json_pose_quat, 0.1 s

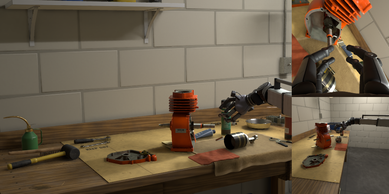R 512 -839 179, 81 -37 -46, 3 -76 65, 31, tips 18 -23 147, 18 23 147, -18 23 147, -18 -23 147. Camera 245 1074 531, 32 -94 -14, -95 -32 -2
{"arm": {"position": [0.512, -0.839, 0.179], "rotation": [0.303, 0.839, 0.168, 0.420], "gripper": 0.031, "thumb": [0.018, -0.023, 0.147], "index": [0.018, 0.023, 0.147], "middle": [-0.018, 0.023, 0.147], "ring": [-0.018, -0.023, 0.147]}}

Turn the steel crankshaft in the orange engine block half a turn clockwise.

{"arm": {"position": [0.513, -0.840, 0.154], "rotation": [0.307, 0.835, 0.167, 0.426], "ring": [-0.018, -0.024, 0.147]}}
